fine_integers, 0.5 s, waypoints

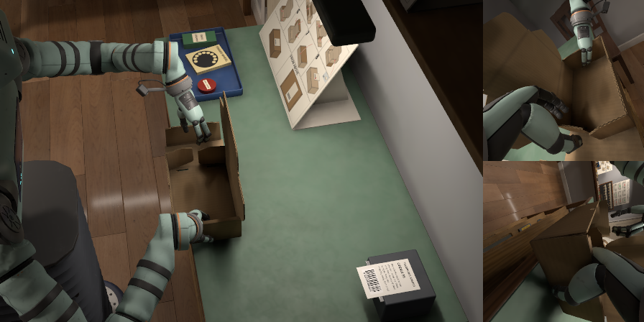R 483 -112 816, 49 -5 -87, 6 100 -2, 5, tips 11 31 103, 17 48 104, 4 49 104. L 485 127 909, 0 0 -100, -55 84 0, 39, tips 12 -13 104, 18 -65 105, 3 -65 105. Base. Camera 399 -1007 2095, 12 65 -75, 98 -19 -1
48317,-11217,81632,732,26280,-474,508,1138,3101,10347,1708,4831,10394,360,4906,10425,48475,12695,90930,8923,-30100,-13,3941,1220,-1348,10412,1794,-6549,10498,293,-6549,10505,0,0,0

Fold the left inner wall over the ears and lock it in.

48412,-11260,81177,700,26281,-453,36,1378,4336,9893,1715,4470,10314,371,4627,10308,48500,13143,90721,14266,-27940,18,5649,1256,-499,10419,1798,-7340,10507,365,-7349,10508,-8,9,2
